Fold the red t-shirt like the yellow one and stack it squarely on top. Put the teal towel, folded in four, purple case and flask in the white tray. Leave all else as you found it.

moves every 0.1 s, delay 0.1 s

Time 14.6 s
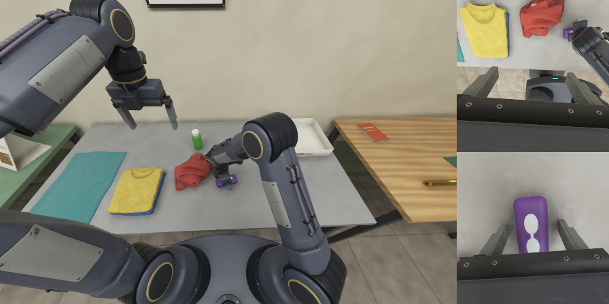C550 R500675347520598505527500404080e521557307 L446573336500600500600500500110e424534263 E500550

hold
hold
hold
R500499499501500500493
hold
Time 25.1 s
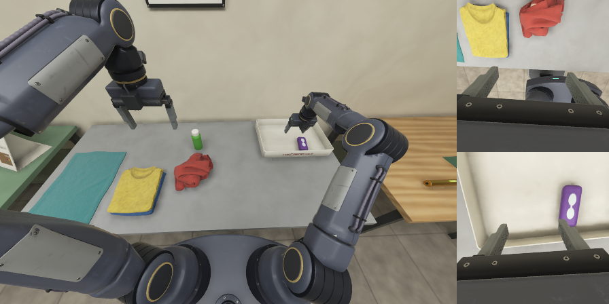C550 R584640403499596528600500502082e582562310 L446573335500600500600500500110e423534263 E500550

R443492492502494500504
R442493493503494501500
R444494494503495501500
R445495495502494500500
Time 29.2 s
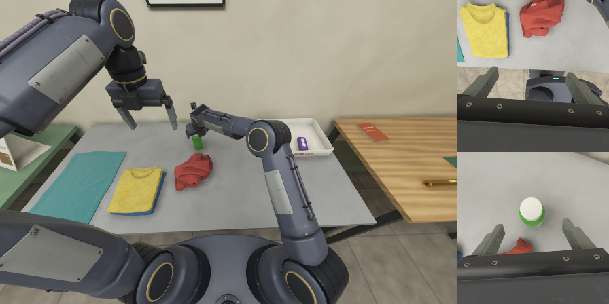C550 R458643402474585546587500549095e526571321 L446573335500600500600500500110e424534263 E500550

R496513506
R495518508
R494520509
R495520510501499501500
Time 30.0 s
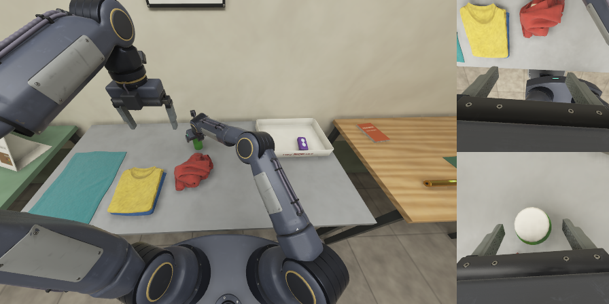C550 R453658409473585546587500550095e519587326 L446573335500600500600500500110e424534263 E500550

R499506503
hold
hold
hold
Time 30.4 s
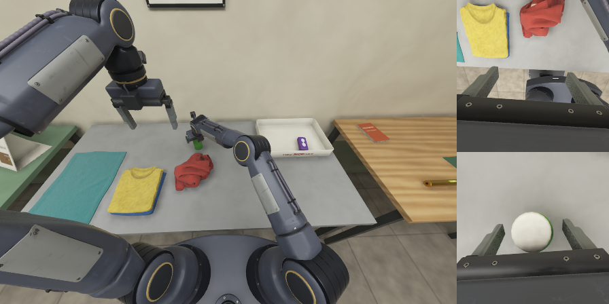C550 R453660410473585546587500550095e518589326 L446573335500600500600500500110e424534263 E500550

R501499499500500500460
R501499499500500500460
R501499499500500500460
hold
R501499499500500500460
R500499499500500500460
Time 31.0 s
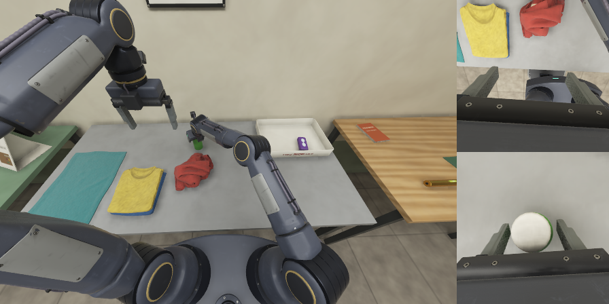C550 R453660410473585546587500550061e518589326 L446573335500600500600500500110e424534263 E500550

R500499499501500500460
R501499499501500500460
R501499498500500500460
R501499499500500500490
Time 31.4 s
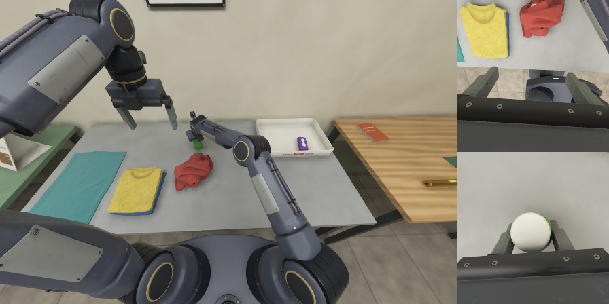C550 R453660410474585546587500550053e518589326 L446573335500600500600500500110e424534263 E500550

R501499499500500500490
R501499499500500500490
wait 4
R502494498
R504487497
R506475496
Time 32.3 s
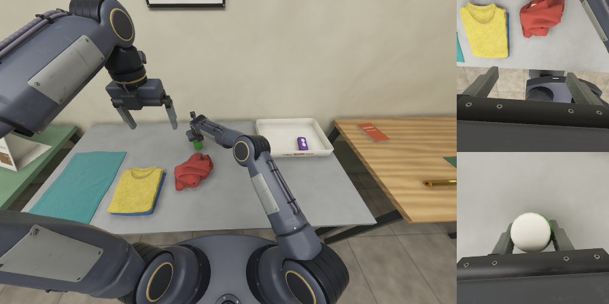C550 R453659410474585546587500550053e519587326 L446573335500600500600500500110e424534263 E500550

R509465494
R514457493
R518456493
R522465495500501500500e521477495
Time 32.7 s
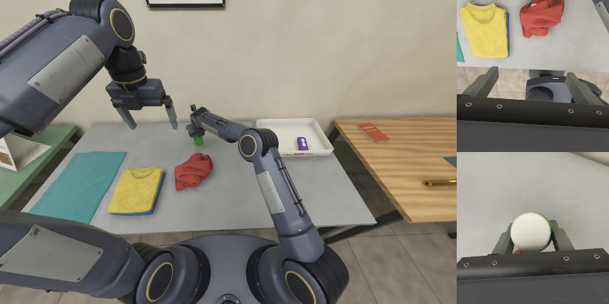C550 R457644408474585546587500550053e525576323 L446573335500600500600500500110e424534263 E500550

R524477497500503500500
R529486499500506500500
R533489499500508500500
R538492499500508500500
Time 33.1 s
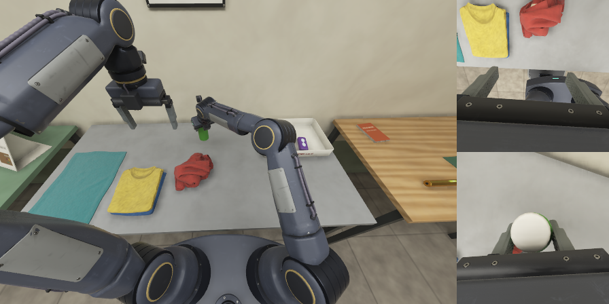C550 R468635407476585548589500545053e533568320 L446573335500600500600500500110e424534263 E500550

R543493500500508500500
R547494500499509500500
R548494499499509500500
R552494499500508500500
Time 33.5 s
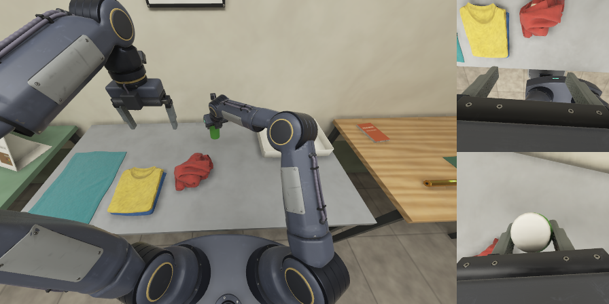C550 R486633407483585550594500533053e542560317 L446573335500600500600500500110e423534263 E500550

R554495499500508500500
R555496499500509500500
R556497499500509500500
R556497499500509500500
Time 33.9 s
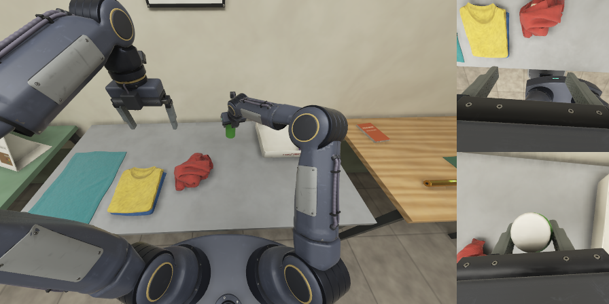C550 R508632407489585552598500521053e553555312 L446573335500600500600500500110e423534263 E500550

R556497499500509500500e527495492
R554498499500508500500e525496493
R554498499500508500500e522497493
R551498499500508500500
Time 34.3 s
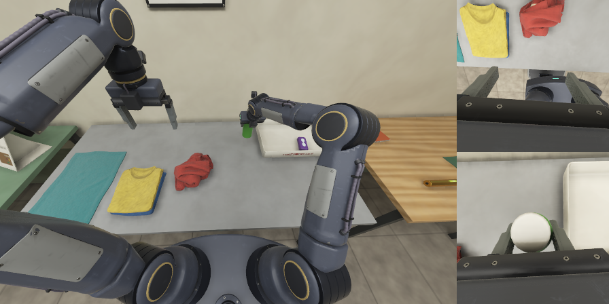C550 R531631407495585553600500509053e563552308 L446573335500600500600500500110e423534263 E500550

R551499499500509500500
R551499500500508500500
R553500500500507499500
R556499501500508500500
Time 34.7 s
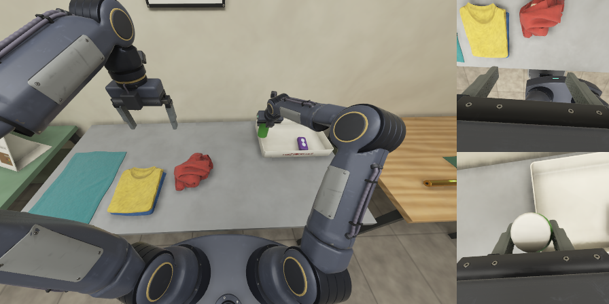C550 R553631408501585553600501497053e571552305 L446573335500600500600500500110e423534263 E500550

R557500501500508500500
R558500502500508500500
R557500503500507500500
R557500503500507499500
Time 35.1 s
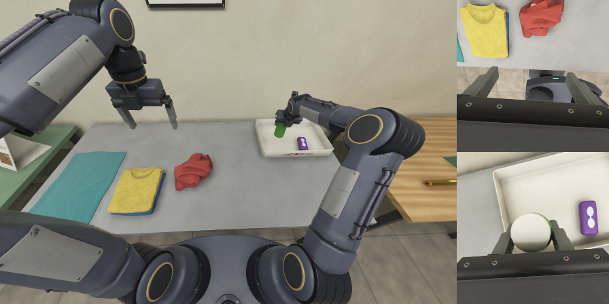C550 R577631408507585552599501486053e579554304 L446573335500600500600500500110e423534263 E500550

R556501503500508499500
R554501503500508500500
R553501503501508500500
R550502502501507500500
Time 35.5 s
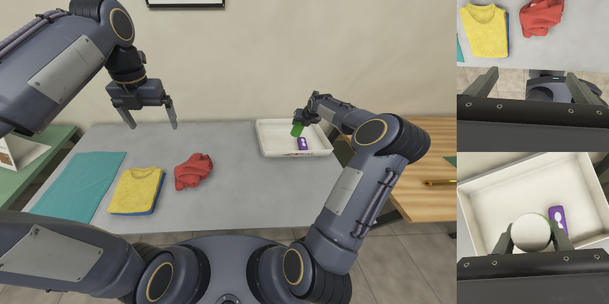C550 R601632410513585551597500475053e586559306 L446573335500600500600500500110e423534263 E500550

R547502502500507499500
R542501503500508500500
R537502503500508500500
R533502502500508500500
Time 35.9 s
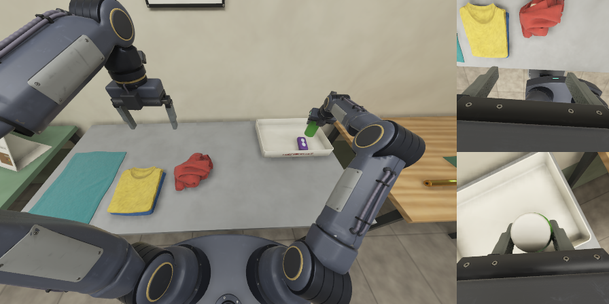C550 R620633412518585549593501464053e590566309 L446573335500600500600500500110e423534263 E500550

R529503502501507499500
R523504502501505499500
R518508502500503500500
R514513501
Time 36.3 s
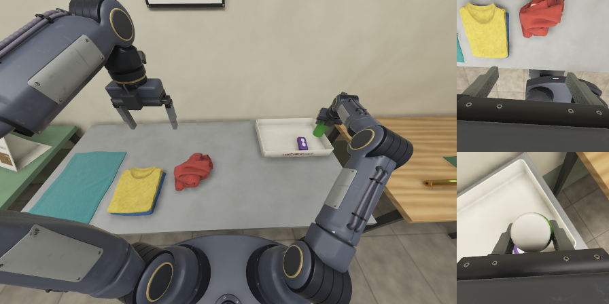C550 R632636413523585548590500456053e592573313 L446573335500600500600500500110e423534263 E500550

R513518501
R509520501
R506521500
R503518500
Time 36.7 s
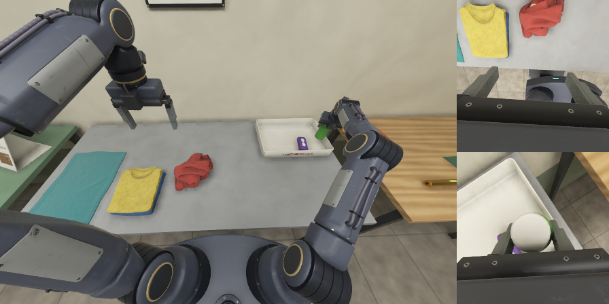C550 R637644414523585547590500456053e595579315 L446573335500600500600500500110e423534263 E500550

R500516499
R499515499
R499515498
R499515498
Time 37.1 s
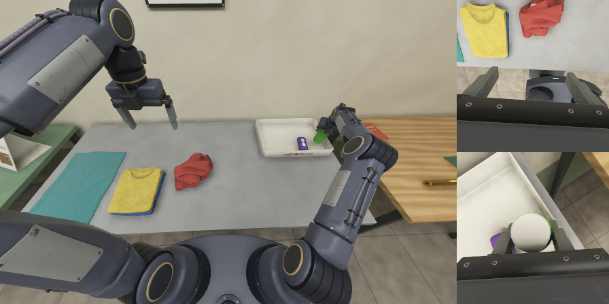C550 R637651414523585547590500456053e595582316 L446573335500600500600500500110e423534263 E500550

R499514499
R500511499
R500508499
R499506499
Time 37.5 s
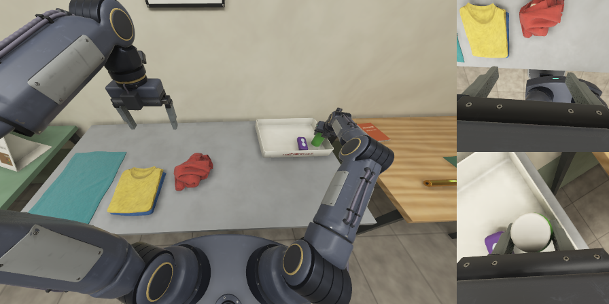C550 R637658414523585547590500456053e596584316 L446573335500600500600500500110e423534263 E500550

R499503499
R499500499
hold
hold
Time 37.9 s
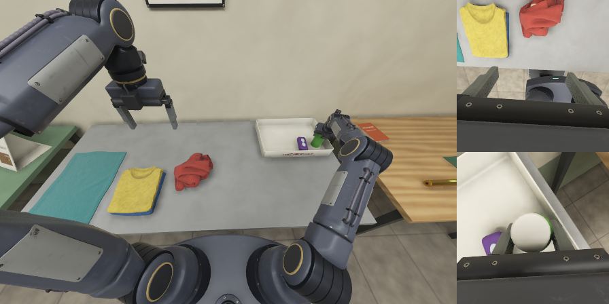C550 R637659414523585547590500456053e596585317 L446573335500600500600500500110e423534263 E500550

hold
hold
R499500499500500500522
hold
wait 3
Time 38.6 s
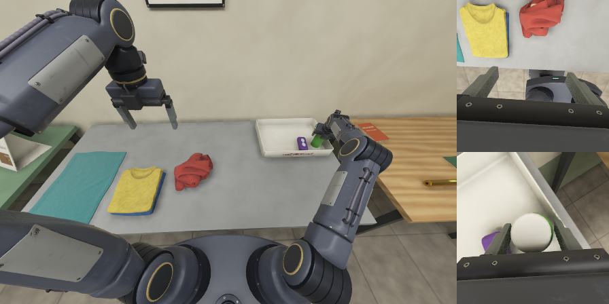C550 R637659414523585547590500456075e596585317 L446573335500600500600500500110e423534263 E500550

hold
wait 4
R498498499
hold
hold
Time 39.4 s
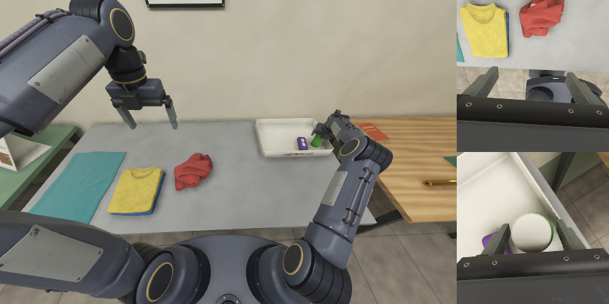C550 R637659414523585547590500456075e596584317 L446573335500600500600500500110e423534263 E500550

hold
R499497498e503500498
R499493496
R499487493
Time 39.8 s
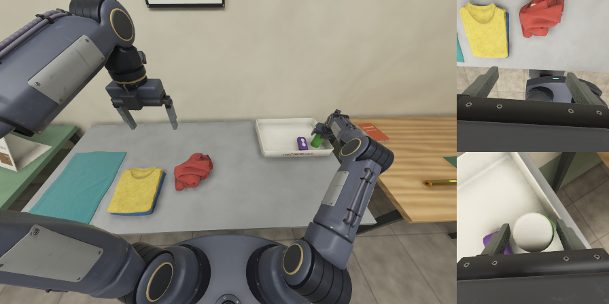C550 R637658413523585547590500456075e597584316 L446573335500600500600500500110e423534263 E500550

R498481492
R496476490
R494475487
R493476486
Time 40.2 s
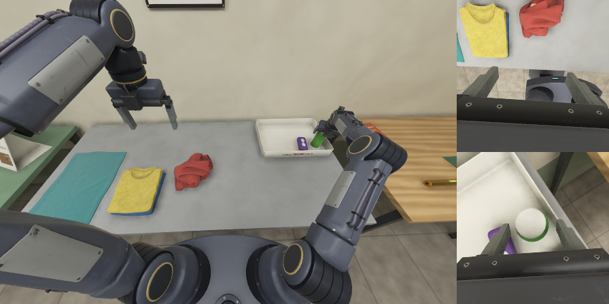C550 R635650409523585548590500456075e596575311 L446573335500600500600500500110e423534263 E500550

R492477486
R490480486499499500500
R488483485499496500500
R483485483498490500500
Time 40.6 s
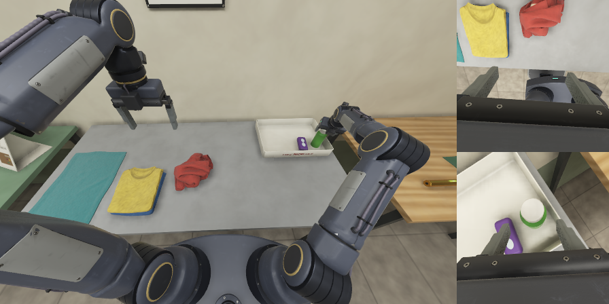C550 R631641404522585548591500458075e595566305 L446573335500600500600500500110e423534263 E500550

R478486482496486500500
R470486481495483500500
R464487480496483500500
R458487478496482501500
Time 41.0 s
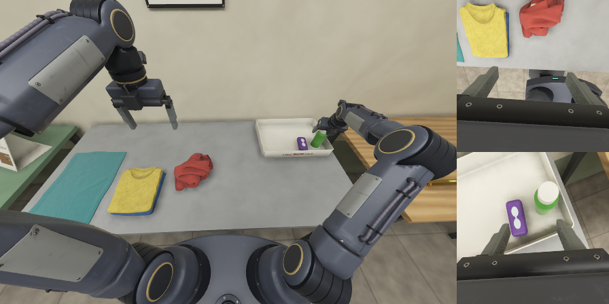C550 R620636396512588547598498480075e595558297 L446573335500600500600500500110e423534263 E500550

R454488478496482501500
R450489479495483500500
R447490479495483500500
R444491479495482500500
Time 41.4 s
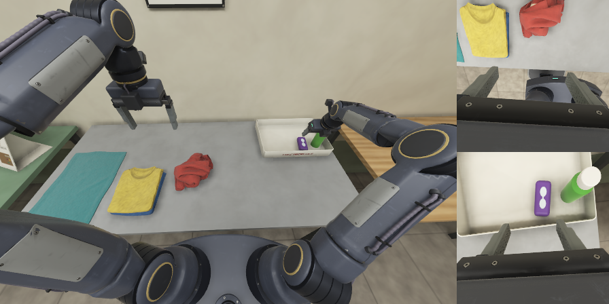C550 R599632388500591542600497505075e592551289 L446573336500600500600500500110e423534263 E500550

R446493479496483500500
R447494481496483501500
R446495482496482501500
R449497484496482500500
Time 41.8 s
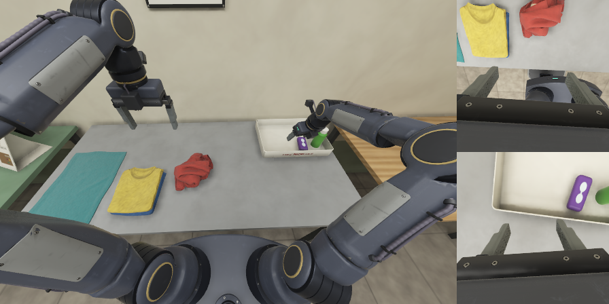C550 R577629380490593536595499530075e589547286 L446573336500600500600500500110e423534263 E500550

R450498486497482500496e497500502
R453500487498483501500
R454502488500483502493
R452504488501483502500
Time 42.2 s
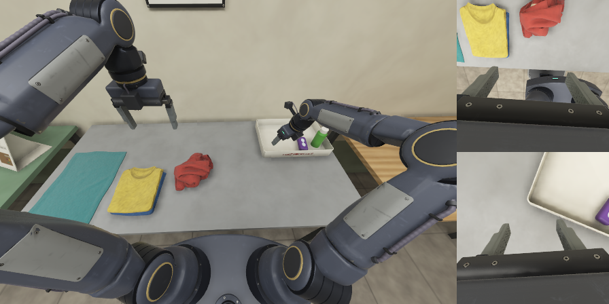C550 R556629375481594529584500554069e587546287 L446573336500600500600500500110e423534263 E500550

R454505489501483501496
R453506489501483501500
R453508489501483502497
R453510490501483502500
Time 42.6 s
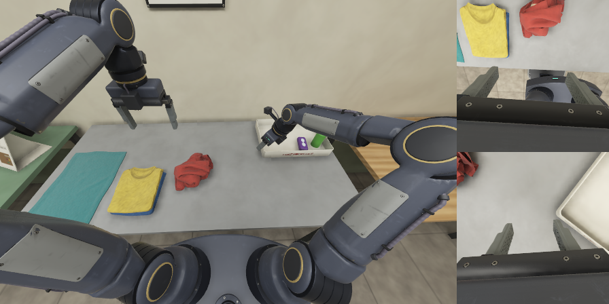C550 R536632370472593525568501573062e585548291 L446573336500600500600500500110e423534263 E500550

R452512490500483501497
R452513490501483501500
R452515491501483502497
R452517491501482502500
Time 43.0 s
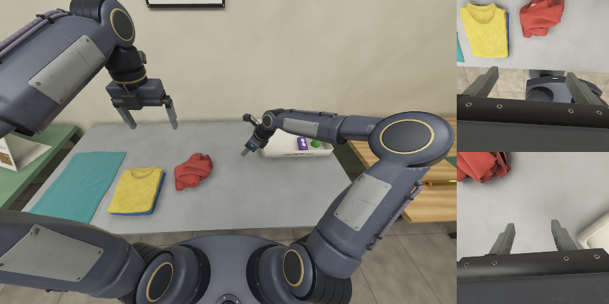C550 R516638367465592518548501588056e581552300 L446573336500600500600500500110e423534263 E500550

R452517493501483501497
R451519493501483501500e483521531
R453519494501484502500
R457519494501485502500
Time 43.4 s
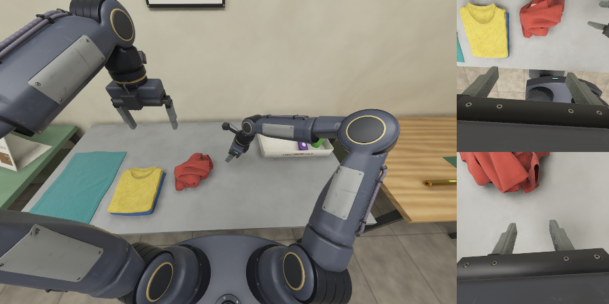C550 R496647364460591509524501597053e574560313 L446573335500600500600500500110e423534263 E500550

R464516496501487501497
R475511497501491501500
R485507498501495501500
R494503498
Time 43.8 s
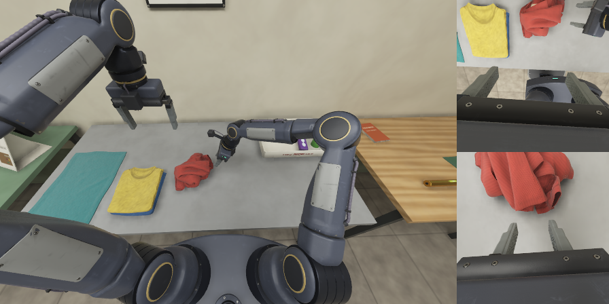C550 R484652363458591504510500599050e567566320 L446573335500600500600500500110e423534263 E500550

R499501499500499500500
hold
hold
hold
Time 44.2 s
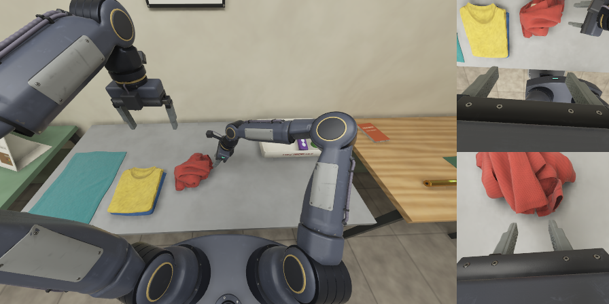C550 R484653363458591504510500600050e567567320 L446573335500600500600500500110e423534263 E500550

hold
hold
R501500499
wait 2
R501499499
hold
R500500498
R497502496
R494506494
R490510490
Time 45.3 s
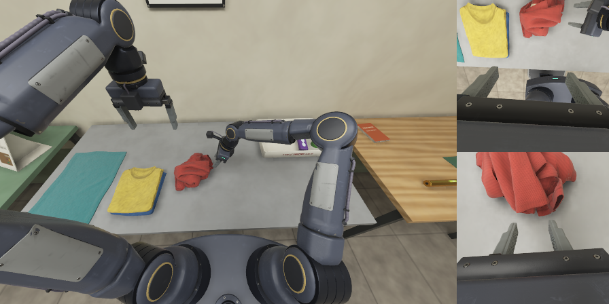C550 R483653362458591504510500600050e566567321 L446573335500600500600500500110e423534263 E500550

R487513488500500500497
R486515488
R487517491
R489516495
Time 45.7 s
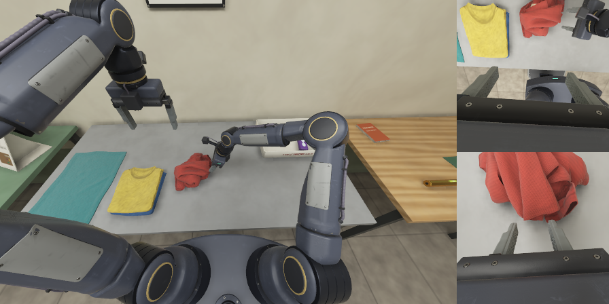C550 R478660358458591504509500600050e561568322 L446573335500600500600500500110e423534263 E500550

R491515498
R492514499
R494512500
R496511500
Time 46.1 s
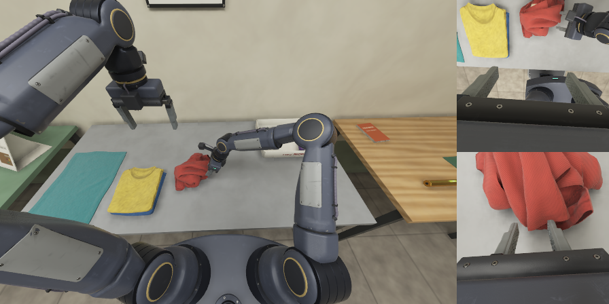C550 R474666358458591504509500600047e557571325 L446573335500600500600500500110e423534263 E500550

R497508500
R499504499
R500501499
hold
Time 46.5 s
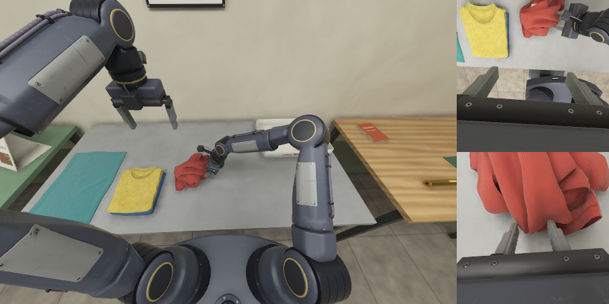C550 R473669358458591504509500600047e555573326 L446573335500600500600500500110e423534263 E500550

hold
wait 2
R501500500500500500492
hold
R500499499
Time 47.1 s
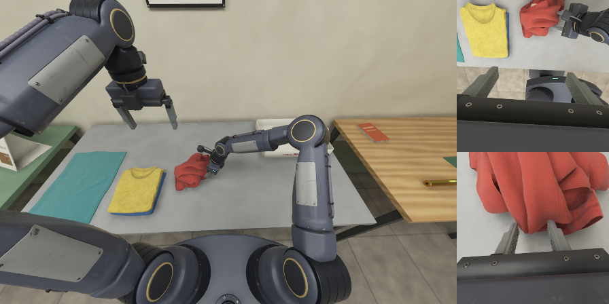C550 R473670358458591504510500600047e555573326 L446573335500600500600500500110e423534263 E500550

hold
hold
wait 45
R501500499501500500492
hold
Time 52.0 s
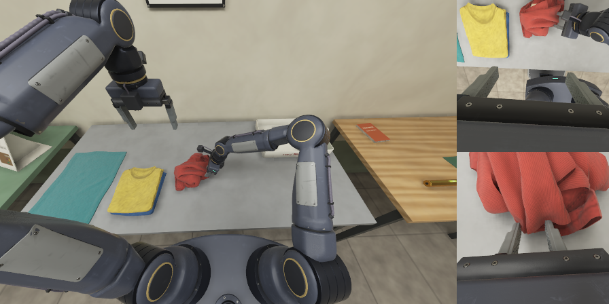C550 R472670358458591504510500600039e555573326 L446573335500600500600500500110e423534263 E500550

hold
hold
hold
hold
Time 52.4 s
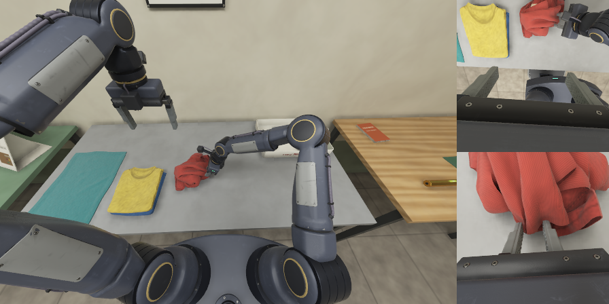C550 R473670358458591504510500600031e555573326 L446573335500600500600500500110e423534263 E500550

R500499499500500501492
hold
hold
hold
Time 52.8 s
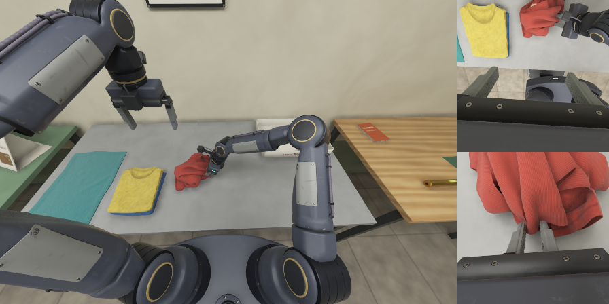C550 R473670358458590504510500600023e556573326 L446573335500600500600500500110e423534263 E500550

R500499499500500500492
hold
hold
hold
R501499500500500500494
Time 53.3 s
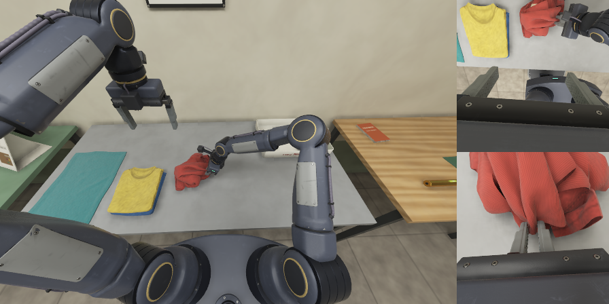C550 R472670358458590504510500600015e556573326 L446573335500600500600500500110e423534263 E500550

hold
hold
hold
R500500499500500500495
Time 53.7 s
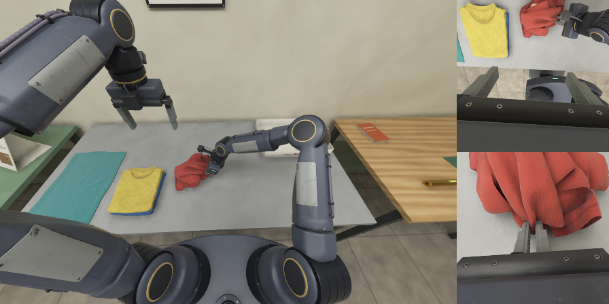C550 R473669358458590504510500600009e556573326 L446573335500600500600500500110e423534263 E500550

hold
hold
R501499499
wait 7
R500495499
R501490499
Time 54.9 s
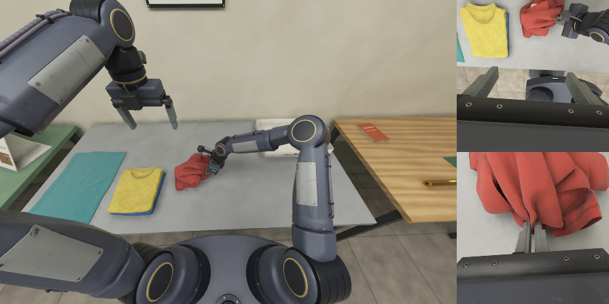C550 R473670358458591504509500600005e556573326 L446573335500600500600500500110e423534263 E500550

R501481499
R502473499
R502465499
R503462499
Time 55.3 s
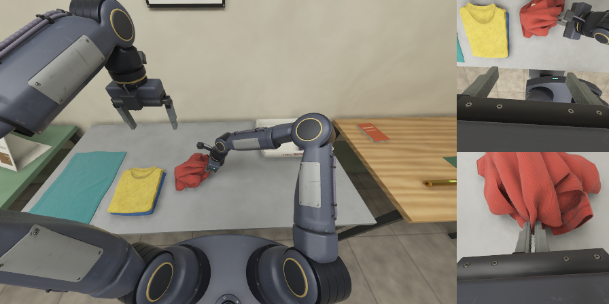C550 R473661358458591504510500600005e558568322 L446573335500600500600500500110e423534263 E500550

R504460499
R505460499
R505460499
R505459499500501502500
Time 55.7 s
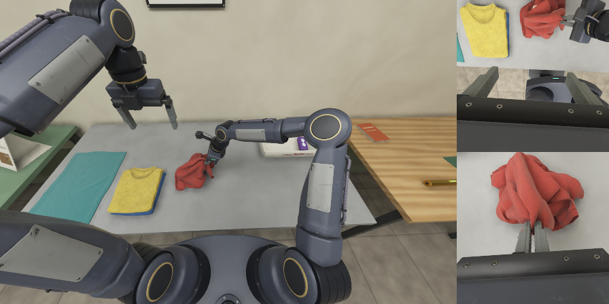C550 R475644358458590504510500600005e562560317 L446573335500600500600500500110e423534263 E500550

R506460499501502504500
R507461499501503506500
R509461498501503507500
R511461498501503507500e521491484
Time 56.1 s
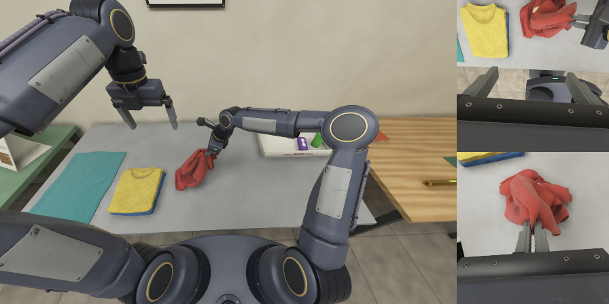C550 R477627358452588507513499599005e568555310 L446573335500600500600500500110e423534263 E500550

R512461498501503507500e521492483
R513460498501503507500e519491481
R513461497501503507500e517491480
R513461497501504507500e516491480
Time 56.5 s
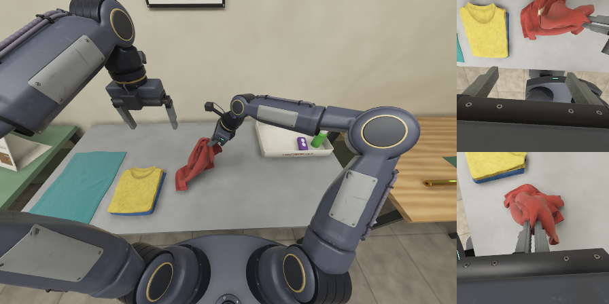C550 R482611357444582510517499598005e576550301 L446573335500600500600500500110e423534263 E500550

R513461497501504507500
R513460498502503507500
R512461498502503506500
R511461499501503507500
